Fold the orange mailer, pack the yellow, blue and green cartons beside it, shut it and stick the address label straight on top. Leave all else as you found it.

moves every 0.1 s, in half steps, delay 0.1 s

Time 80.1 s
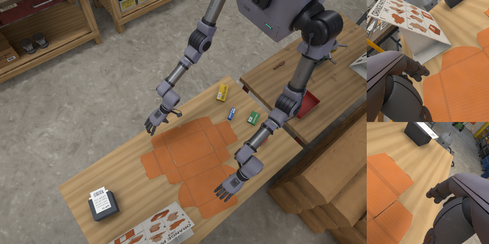C564 R474818392500600500421500438096t515488623i526605624m505606625r484606622l460602603e525722466 L563812309500600500579500562096t515512623i526395624m505394625r484394622l460398603e623729384

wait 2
R495498497499498504500
R488494493497498511500
R481490487494496516500
R478484482490492522500
R475478474487488527500
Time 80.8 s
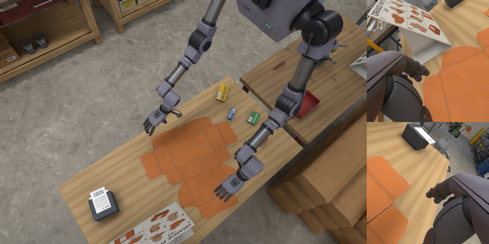C564 R471816390490599497423490436096t515488623i526605624m505606625r484606622l460602603e525722466 L563812309500600500579500562096t515512623i526395624m505394625r484394622l460398603e623729384

R478474467486482531500
R483466457483476534500
R491458450479472534500
R503448441474464533500
R513436431470456532500e503496489
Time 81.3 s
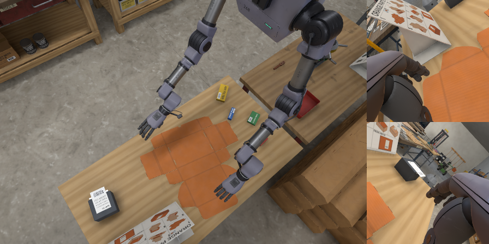C564 R465807378464590475446458427096t515488623i526605624m505606625r484606622l460602603e525721463 L563812309500600500579500562096t515512623i526395624m505394625r484394622l460398603e623729384

R525418422467448529500e506494486
R537400416465442523500e501492483
R547386419466434519500
R559386432473428514500
R563400454486428510500
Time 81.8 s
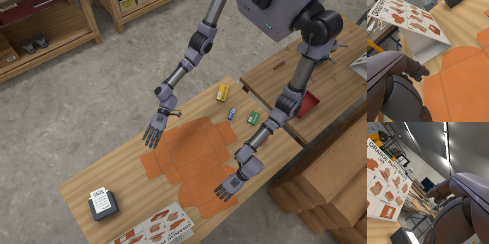C564 R474783357468569435495430429096t515488623i526605624m505606625r484606622l460602603e526719460 L563812309500600500579500562096t515512623i526395624m505394625r484394622l460398603e623729384

R565418479500428506500
R557440502516434504500
R544460520526444503500
R529472535534452502500
R516480545540460502500
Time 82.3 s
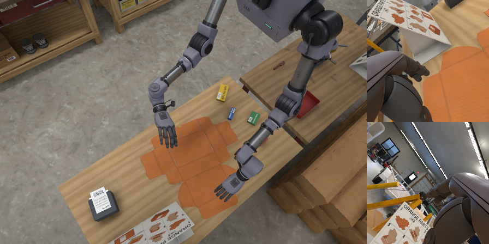C564 R492763354512574434545436437096t515488623i526605624m505606625r484606622l460602603e526715453 L563812309500600500579500562096t515512623i526395624m505394625r484394622l460398603e623729384

R504484549541472504500
R498486549541480504500
R492486544537486504500
R489488534528492502500
R493490525521496502500
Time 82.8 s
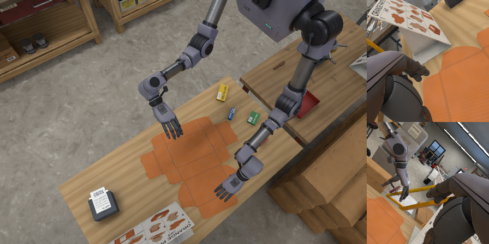C564 R493760368520593468561462430096t515488623i526605624m505606625r484606622l460602603e525713450 L563812309500600500579500562096t515512623i526395624m505394625r484394622l460398603e623729384

R496494516515498502500
R498498507
R499500502
hold
hold
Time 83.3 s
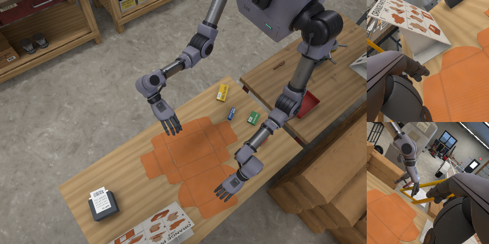C564 R492759372520595477562469428096t515488623i526605624m505606625r484606622l460602603e525712450 L563812309500600500579500562096t515512623i526395624m505394625r484394622l460398603e623729384

L520470523497496503500
L537440547495494506500
L549432558495492506500
L543428554493492506500
L543430554495492506500
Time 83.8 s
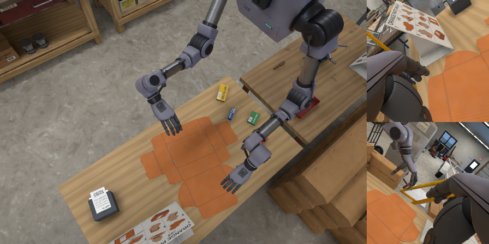C564 R492759372520595477562469428096t515488623i526605624m505606625r484606622l460602603e525712450 L572797320496600495575506566096t515512623i526395624m505394625r484394622l460398603e643729396

L544430556496492507500
L543430554496492507500
L543430554495494506500
L546428555493494506500
L544430556493492506500
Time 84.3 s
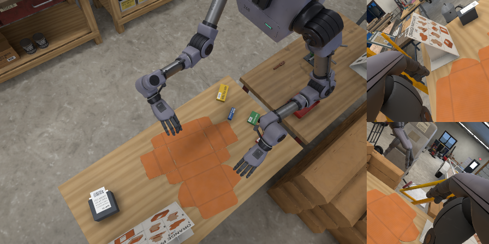C564 R492759372520595477562469428096t515488623i526605624m505606625r484606622l460602603e525712450 L582780333491599490570513570096t515512623i526395624m505394625r484394622l460398603e662722406

L544430556495492506500
L543432554496492507500
L545430553496492507500
L540434551495494506500
L524460530497496503500
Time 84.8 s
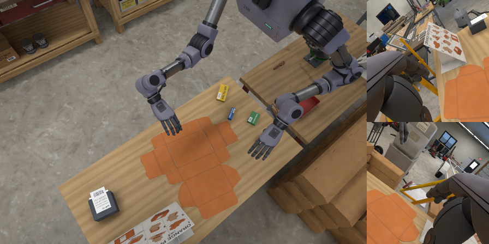C564 R492759372520595477562469428096t515488623i526605624m505606625r484606622l460602603e525712450 L595758349486598483563522574096t515512623i526395624m505394625r484394622l460398603e687701414

hold
hold
L500500500
hold
Lt517491502i501493497m500497500
Lt548461497i502480490m500484497r499492498l500498499
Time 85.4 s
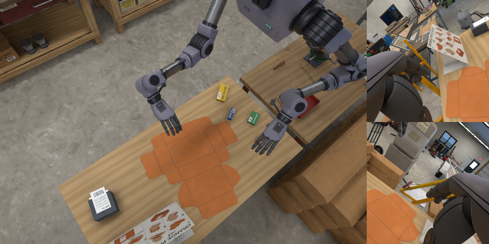C564 R492759372520595477562469428096t515488623i526605624m505606625r484606622l460602603e525712450 L597757350486597483562522575096t515512623i526395624m505394625r484394622l460398603e689699415

Lt560431479i503471482m500471491r498479491l499493496
Lt540411459i504469475m500462481r497474486l497486489
Lt500418455m500469481r497472481l496485487
Lm500484488l497486486
Lm500493493r499489489
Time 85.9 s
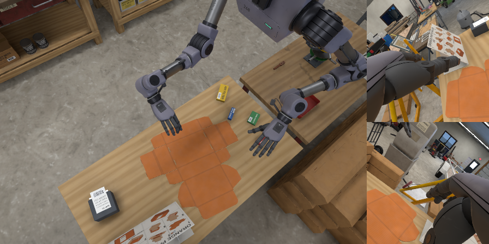C564 R492759372520595477562469428096t515488623i526605624m505606625r484606622l460602603e525712450 L596757350486597483562522575049t579422588i530362603m505354609r481367608l458387596e689699414

Lt489492497r500497496
Lt493496498r500498497
Rt517509502i501507497m500503500r500501500
Rt548539497i502520490m500516497r499508497l500502499 Lt499499499
Rt560569479i503529482m500529491r498521491l499507496 Lt498499500
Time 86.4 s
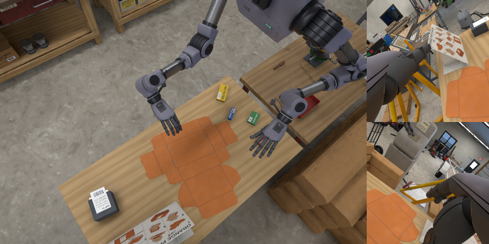C564 R492759372520595477562469428096t524492624i526608623m505608625r484607622l460602603e525712450 L597757350486597483562522575028t557397575i530360601m505347602r480356598l456381589e689699414

Rt540589459i504531475m500538481r497526486l497514489
Rt500582455m500530481r497527481l497515487
Rm500516488r498517486l497514486
Rm500508493r499511490
Rt488508497
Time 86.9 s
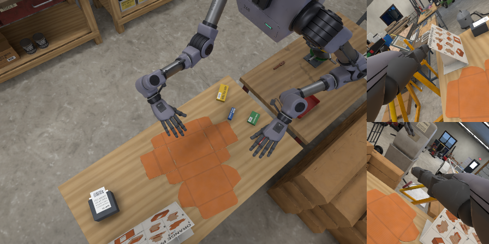C564 R492759372520595477562469428032t565598577i530640601m505651605r480641601l457617591e525712450 L597757350486597483562522575028t555396575i530360601m505347602r480356598l456381589e689699414

Rt493504498r500503497
R500504500 L500504500
R500510500e498510499 L500510500e500510500
R500518500e498520501 L500518500e501518498
R500524500e500528500 L500526500e501526498
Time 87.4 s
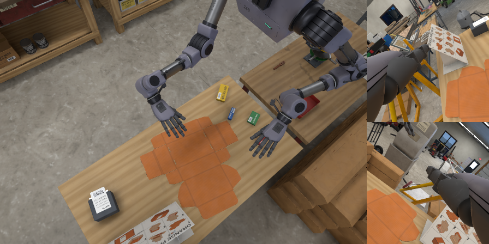C564 R492761372520595477562469428028t556604575i530640601m505654602r480645597l456619589e525714450 L596758350486597483562522575028t555396575i530360601m505347602r480356598l456381589e689701415

R500530500e500532500 L500532500e502532499
R500538500e498538501 L500538500e500538500
R500544500e498538501 L500544500e497542505
R500552500e496540501 L500552500e493548511
R500546500e498538501 L498546501e496544507
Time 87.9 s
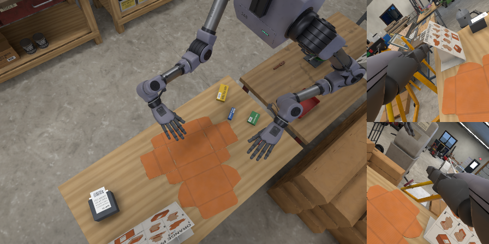C564 R492771372520595477562469428028t556604575i530640601m505654602r480645597l456619589e525724450 L597769350486597483562522575028t555396575i530360601m505347602r480356598l456381589e688712416

R500542500e498540501 L500540500e500540500
R500538500e500540500 L500536500e501538498
R500538500e500540500 L500538500e502538499
R500536500e500538500 L500536500e501538498
R500538500e500538500 L500540500e500538500
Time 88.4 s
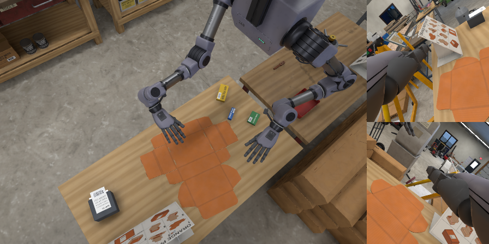C564 R492781372520595477562469428029t556604575i530640601m505654602r480645597l456619589e525733450 L596779350486597483562522575028t555396575i530360601m505347602r480356598l456381589e688721416

R500538500e500538500 L500540500e500538500
R500538500e500538500 L500538500e502538499
R500538500e500540500 L500536500e501538498
R500540500e500540500 L500540500e500540500
R500540500e500540500 L500540500e500540500
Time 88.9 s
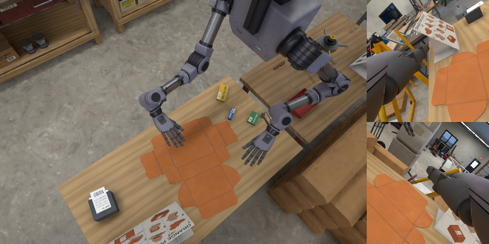C564 R492793372520595477562469428029t556604575i530640601m505654602r480645597l456620589e525746450 L596791350486597483562522575028t555396575i530360601m505347602r480356598l456381589e688734416

R500540500e500540500 L500540500e500540500
R500538500e500540500 L500538500e502538499
R500538500e500538500 L500538500e502538499
R500538500e500538500 L500538500e502538499
R500538500e500540500 L500538500e500540500
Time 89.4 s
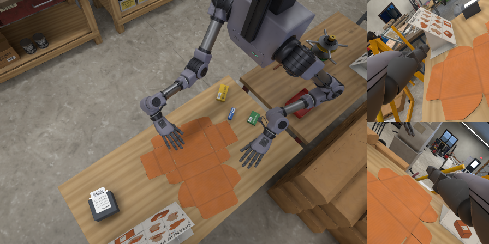C564 R492804372520595477562469428029t556604575i530640601m505654602r480645597l456620588e525757450 L597802350486597483562522575028t555396575i530360601m505347602r480356598l456381589e688745416

R500540500e498540501 L500540500e499540502
R500540500l499502497e498538501 L500540500e499540502
R500540500e500540500 L500540500e500540500
R500538500e500540500 L500538500e501538498
R500538500e500538500 L500538500e500538500
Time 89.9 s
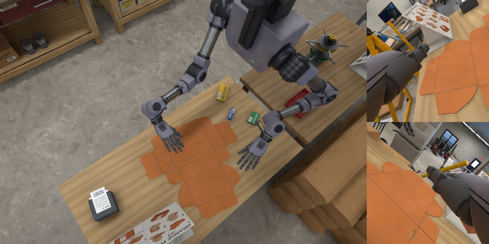C564 R492814372520595477562469428029t556604575i530640601m505654602r480645597l456620588e525765450 L596812350486597483562522575028t555396575i530360601m505347602r480356598l456381589e688754416

R500538500e500538500 L500538500e500538500
R500538500e500538500 L498538501e500538500
R500540500e500540500 L500540500e500540500
R500540500e500540500 L500538500e502538499
R500536500e500540500 L500536500e501536498
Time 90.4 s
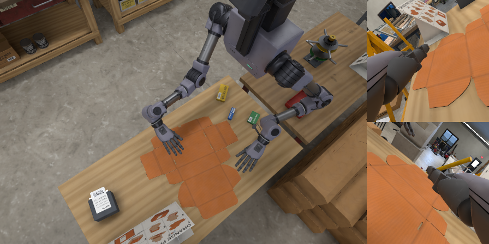C564 R492826372520595477562469428029t556604575i530640601m505654602r480645597l456620589e525778450 L596824350486597483562522575028t555396575i530360601m505347602r480356598l456381589e688766416

R500538500e500540500 L500538500e502538499
R500540500e500540500 L500540500e501540502
R500542500e500540500 L500542500e500540500
R500540500e500540500 L500540500e500540500
R500538500e500540500 L500538500e502538499
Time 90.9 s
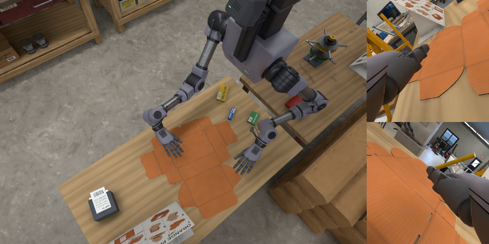C564 R492837372520595477562469428029t556604575i530640601m505654602r480645597l456620589e525789450 L596834350486597483562522575028t555396575i530360601m505347602r480356598l456381589e688777416

R500534500e500540500 L500534500e503536497
R500528500e502540499 L500528500e507532489
R502520499e502530499 L500520500e506524492
R502514499e500518500 L500514500e503514497
hold
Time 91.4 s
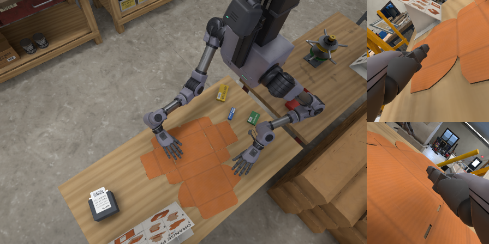C564 R492844371520595477562469428029t556604575i530640601m505654602r480645597l456620588e525798450 L597842350486597483562522575028t555396575i530360601m505347602r480356598l456381589e689785414

hold
hold
hold
R507522475508496506500 L500534500
R513544454514492511500 L501562502
R510546464509494510500 L500560500
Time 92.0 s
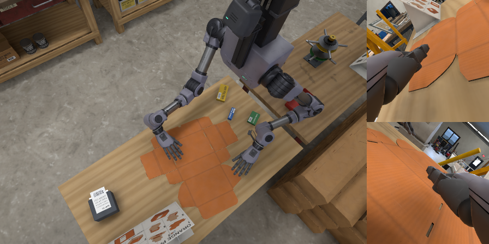C564 R493848368518596481564474428029t556604575i530640601m505654602r480645597l456620588e523793444 L597847350486598483562522575028t555396575i530360601m505347602r480356598l456381589e685789420

R503540489 L500544500
R502534501 L503534503
R499528504 L501526504
R498516501 L502516501500500500500
Ri500501498m500496504 L502510501i500499498
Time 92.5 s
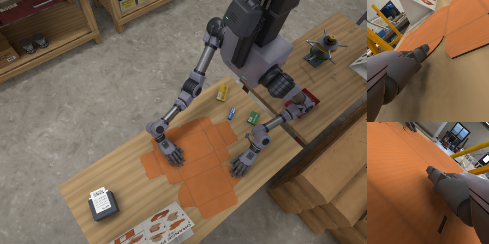C564 R494857365516597483566477429031t556604575i530643598m505655600r480645597l456620588e520790443 L596857350485597482562524575030t555396575i530358598m505345601r480355597l456381589e681792424

Ri500501498m500496504 Li500499498
Ri500501498m500497503 Li500499498
R499508502m500499501 L502508501i500499498m500502503
R497518505i500501497m500498502 L504518501i500499497m500503503
R495528510i500501498m500497503 L504528505503502497500i500500497
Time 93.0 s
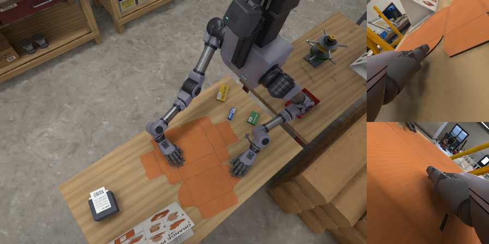C564 R494857365516597482566476429031t556604575i530643597m505655600r480645597l456620588e520790443 L596857351484597481562525575030t555396575i530357597m505345600r480355597l456381589e681793424

R486526529505506503500i500499499 L495526518503508497500m500503504
R474520552507510504500i500496502m500495505r500497504 L484518532505516494500m500505506
R469518564509510503500i500496502r500496505l500501498 L484516538506518492500i499505504m500506507l499498497
R472516561507508504500i500497501 L486514536508518493500i500503504m500507509r501504506l499498496
R475516557507508504500i499495503m500493509l500501498 L487514533508518493500m500508509r501505506
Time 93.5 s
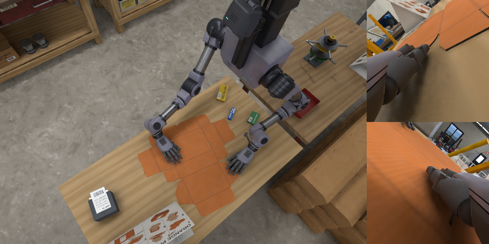C564 R489859372516596479562474426034t556604575i531646592m505658595r479648593l456622586e520795449 L593859355481596480567527569033t555396575i531354591m505342595r479352593l456380588e676795431

R476516559509508503500i500497503r501495506l500501498 L486514536508518491500i499504505m500508510r501506507l499498496
R473514564509510503500i500497504m500492510r501494507 L482514539508520491500i499504506m500510512r501507508l499498496
R472516567509510503500i500497505m500492510r501493508 L480514539508522493500i499504506m500512514r501507508
R473516569509510502500i500497505m500492510r501492509 L480514539508522491500i499505507m500511512r501507508l500498497
R473516569509510502500i499496506m500491511r501492509 L478516538508524491500m500512513r501508509
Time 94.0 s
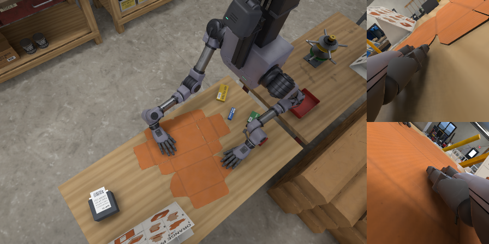C564 R482859384514596478556474422033t556604575i531646592m505658596r480647594l456621587e522803460 L587859362478596483577528557032t555396575i531355593m505343597r480353595l456379587e672796438

R471516571511512503500m500490512r501491510l500500498 L475518541508526491500i499505506m500513513l500500499
R473516571511512503500i499496506m500489513l500501497 L477518540509524489500m500512513
R474518573511512501500i499496506m500488514r501491509l500501496 L475518541509524489500i500503504m500512513l500500499
R474518573511512501500i499495506m500487514r501491510l500502497 L473520542509526489500m500512513r501506507l500500499
R476518572511512503500i499496505m500486515r501491509 L473520542509526489500i499504505m500513513l499497496
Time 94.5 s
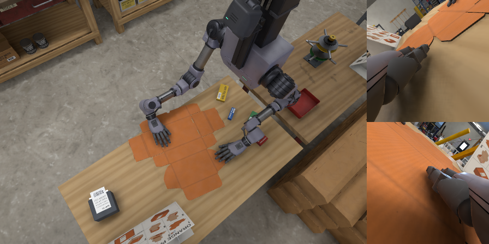C564 R474859400512596475547472416032t556604575i531645594m505657598r480646596l456621586e520810476 L579858370475596486587529541031t555396575i530356596m505345600r480355597l456381589e666799442

R476518572511512503500i499495506r501491509l500501500 L472520540509526487500l499496495
R478520573511512503500m500486514r501491509 L469520536509524487500i499504505l499496494
R482520566513510502500i499495506m500485514l500499501 L471522530509520487500m500513513r501505505l499497496
R502520533513504502500l500500499 L493522511509508487500i499504505
R520520498513496502500i499495506l500500499 L517522493509494487500
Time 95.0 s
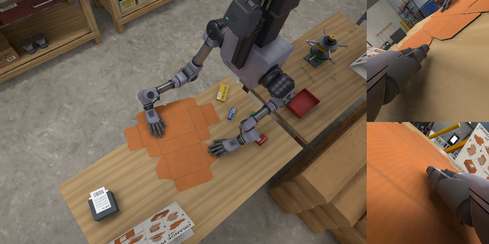C564 R468858413510596474539472412031t556604575i530644596m505655600r480645597l456622585e520812487 L571858376472596490591529528030t555396575i530357597m505346601r480356599l456379588e661802443

R529522479513492502500m500485514l500500499 L530520481508488485500m500513513
R533524469513490502500m500486514l500500501 L536520475508486485500i499503504m500514513
R536524466513490502500m500485514 L536520475506484486500
R532524474515490502500 L532520480508486485500i499503504
R524522489m500486513l500499500 L524520491509490487500i499504505m500515514
